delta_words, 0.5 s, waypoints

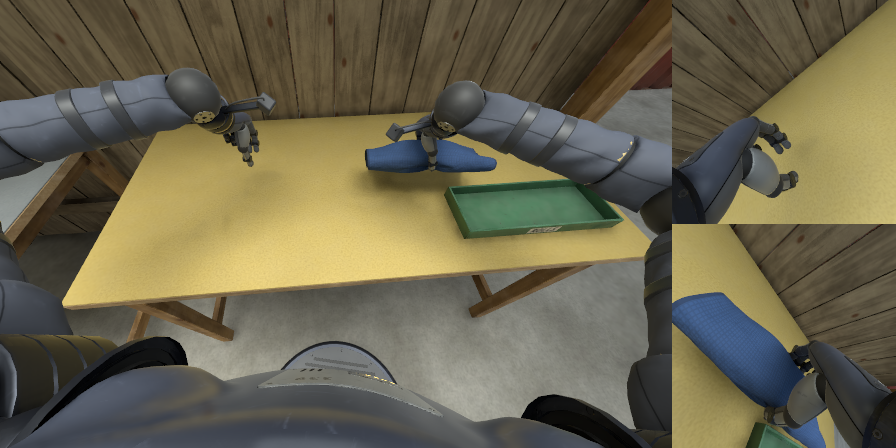R 234 394 482, 31 95 5, -9 -3 100, 66, tips 17 6 124, 21 87 126, 4 86 125, -13 84 122, -28 82 109. L -210 380 467, 0 100 0, 8 0 -100, 34, tips 15 -22 125, 24 -72 125, 6 -72 125, -10 -40 66, -21 -39 59. Base. Camera 1314, 0 83 56, 100 0 0

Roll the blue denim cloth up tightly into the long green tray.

R left 107 down 2 away 33 ccw 1 close 15t500527497i500487500m500492499r500497500l500500500 L right 0 cw 1 open 1t500501500i499500500m500500500r500500500l500500500 B500500500
